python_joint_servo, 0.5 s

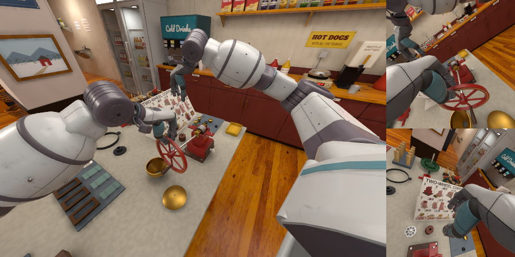R joints 100 70 -55 110 65 -85 45, 721 -424 334, 0 0 -100, 98 -18 0, 56, tips 21 20 153, 34 96 155, 9 96 154. L joints 96 16 -65 116 65 -72 20, 548 -238 264, 4 -14 -99, -29 95 -14, 6, tips 20 -41 153, 34 -65 153, 9 -69 154. Torso joints 452. Base. Head -41 37. Camera 196 -58 602, 60 -52 -61, -66 -75 0
right.servo_j([1.746, 1.225, -0.961, 1.918, 1.130, -1.481, 0.784])
right.gripper.move(0.056)
right.move_thumb(0.021, 0.020, 0.153)
right.move_index(0.034, 0.096, 0.155)
right.move_middle(0.009, 0.096, 0.154)
left.servo_j([1.675, 0.281, -1.139, 2.026, 1.128, -1.260, 0.341])
left.gripper.move(0.006)
left.move_thumb(0.020, -0.041, 0.153)
left.move_index(0.034, -0.065, 0.153)
left.move_middle(0.009, -0.069, 0.154)
torso.move(0.452)
base.move(0.000, 0.000, 0.000)
head.move(-0.719, 0.651)

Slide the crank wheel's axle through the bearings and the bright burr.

right.servo_j([1.746, 1.226, -0.961, 1.920, 1.130, -1.481, 0.785])
left.servo_j([1.678, 0.281, -1.136, 2.022, 1.133, -1.260, 0.337])
left.gripper.move(0.000)
left.move_thumb(0.024, -0.074, 0.140)
left.move_index(0.029, -0.050, 0.146)
left.move_middle(0.007, -0.054, 0.147)
